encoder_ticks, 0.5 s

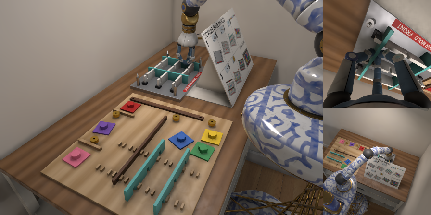R joints 30 58 -2 72 1 47 -121, 566 -306 54, 4 -4 -100, 0 100 -4, 3, tips 0 -13 146, 6 5 146, -5 5 145. Torso joints 575. Base. Camera 170 639 522, 40 -70 -59, -87 -48 -2
2386,2708,2027,2862,2057,2586,671,3,0,-13,146,6,5,146,-5,5,145,575,0,0,2048

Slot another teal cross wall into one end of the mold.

2387,2703,2028,2865,2056,2587,671,7,0,-16,146,8,6,146,-8,6,145,575,0,0,2048
